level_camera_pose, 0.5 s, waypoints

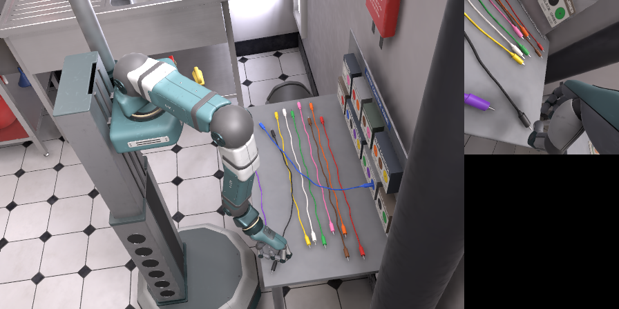R -42 1318 665, -10 94 -32, 95 0 -30, 9, tips 17 30 106, 18 64 108, 6 43 74. Camera 1359, -10 76 64, 99 13 0
R490829416490594468595500470009t500500500i500500500m500500500

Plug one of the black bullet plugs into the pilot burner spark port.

R490841417490594466596500471009m500501500
